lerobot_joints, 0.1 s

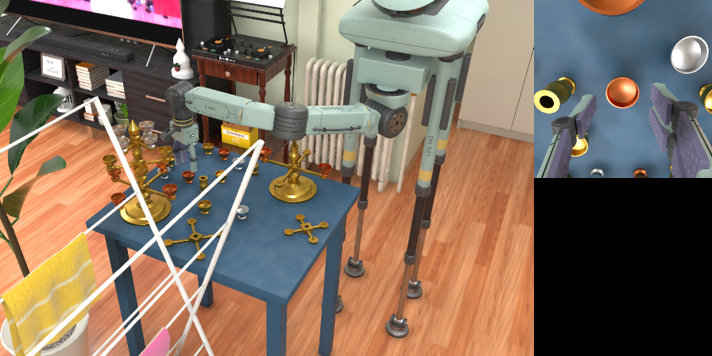R joints 26 103 96 69 75 89 -74, 538 -545 73, 0 0 -100, -34 -94 0, 57. Torso joints 616. Base. Camera 1770 405 1044, -73 -39 -56, -47 88 0
{"j1.pos": 25.7, "j2.pos": 103.4, "j3.pos": 96.0, "j4.pos": 68.8, "j5.pos": 75.3, "j6.pos": 89.4, "j7.pos": -74.0, "grip.pos": 48, "t1.pos": 616.0, "forward.pos": 0.0, "left.pos": 0.0, "turn_left.pos": 0.0}

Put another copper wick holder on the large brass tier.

{"j1.pos": 25.5, "j2.pos": 102.8, "j3.pos": 96.4, "j4.pos": 69.2, "j5.pos": 75.7, "j6.pos": 88.7, "j7.pos": -74.1, "grip.pos": 48, "t1.pos": 615.9, "forward.pos": 0.0, "left.pos": 0.0, "turn_left.pos": 0.0}
